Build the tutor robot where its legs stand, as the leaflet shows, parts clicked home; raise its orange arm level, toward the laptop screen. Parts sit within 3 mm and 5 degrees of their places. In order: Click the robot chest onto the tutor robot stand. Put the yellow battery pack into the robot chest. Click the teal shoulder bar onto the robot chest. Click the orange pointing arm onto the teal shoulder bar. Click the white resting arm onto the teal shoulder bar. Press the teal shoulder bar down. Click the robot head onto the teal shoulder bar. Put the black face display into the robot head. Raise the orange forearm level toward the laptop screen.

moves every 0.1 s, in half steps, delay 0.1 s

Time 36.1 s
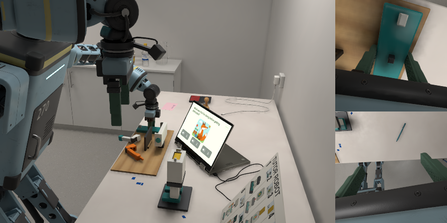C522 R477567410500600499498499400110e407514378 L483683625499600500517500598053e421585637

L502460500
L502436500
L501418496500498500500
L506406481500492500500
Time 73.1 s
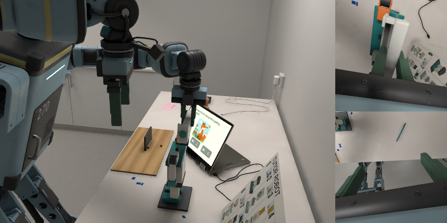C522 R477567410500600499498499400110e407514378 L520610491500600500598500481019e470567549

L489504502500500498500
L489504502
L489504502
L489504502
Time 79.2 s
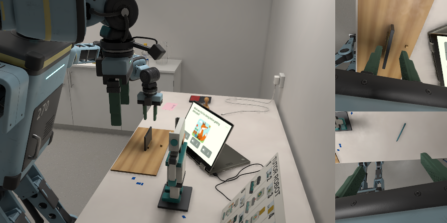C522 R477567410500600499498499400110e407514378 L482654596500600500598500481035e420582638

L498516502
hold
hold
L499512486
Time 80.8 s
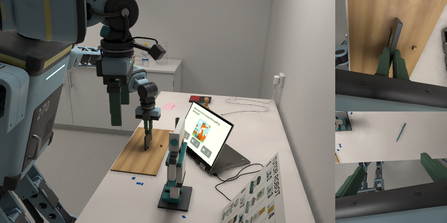C522 R477567410500600499498499400110e407514378 L481668589501600500598499482008e424588635

L500462498
L503440493
L507426483
L516420456
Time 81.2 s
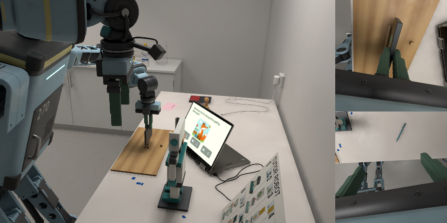C522 R477567410500600499498499400110e407514378 L482656587502600500598499482008e424584636

L524424429
L528428416e564488465
L529432412
L529432412
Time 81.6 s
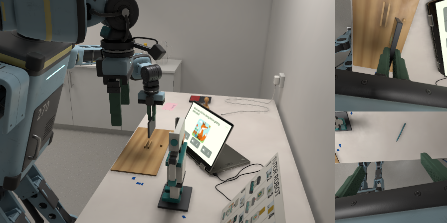C522 R477567410500600499498499400110e407514378 L486642573501600501598499481008e432583631

L529432412498500502500
L529432412
L529434412
L529432412e562470430
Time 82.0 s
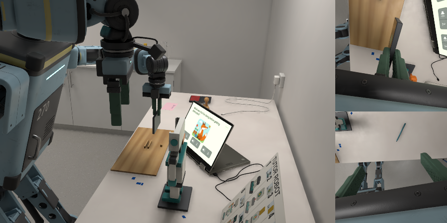C522 R477567410500600499498499400110e407514378 L492627553501600500598499481008e448580619

L529432412e557464425
L527432411e551464422
L527432411
L529436414
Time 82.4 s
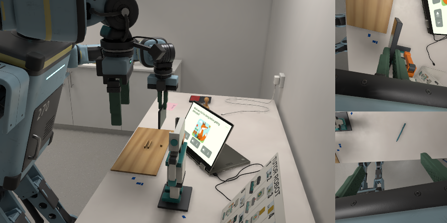C522 R477567410500600499498499400110e407514378 L498612534501600500598499481008e460573603

L529432412e533440413
L529432412500500500500e525434409
L529432414e518446406
L526436417498500500500e512456407
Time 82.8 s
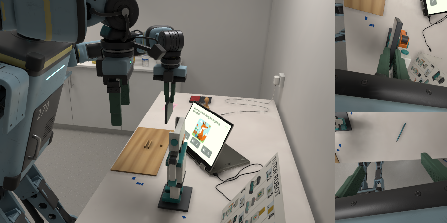C522 R477567410500600499498499400110e407514378 L505597515500600501598500481008e468562583

L525442421498500500500
L521470433
L516500448
L511518472
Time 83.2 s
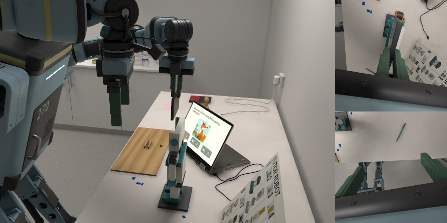C522 R477567410500600499498499400110e407514378 L510588499500600500598500481008e469554563

L504524491
L500516500
hold
hold
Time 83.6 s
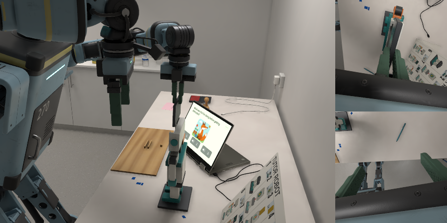C522 R477567410500600499498499400110e407514378 L511592497500600500598500481008e470556559

hold
hold
L499500496
L498502491
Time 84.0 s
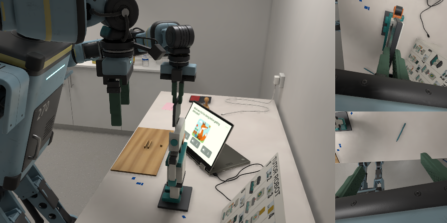C522 R477567410500600499498499400110e407514378 L511592496500600500598500481008e470556559

L498502489
L498502489
L496504489
L496504489
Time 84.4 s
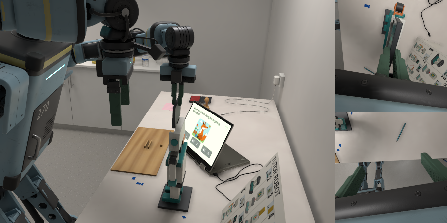C522 R477567410500600499498499400110e407514378 L510592494500600500598500481008e470556558

L496504491502500498500
L497506493
L499508496
L500510498
